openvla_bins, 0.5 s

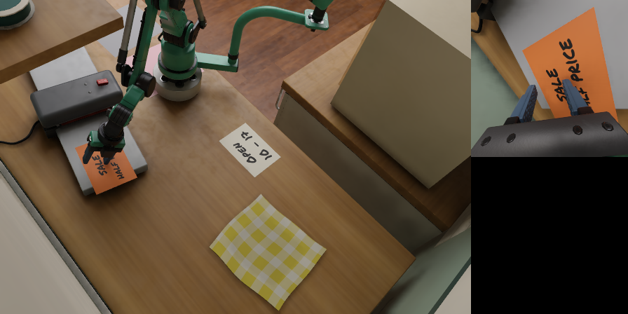R -343 5 990, -53 53 66, 80 4 60, 40. Camera 947, 14 -51 -85

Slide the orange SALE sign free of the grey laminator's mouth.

137 144 120 128 128 128 134
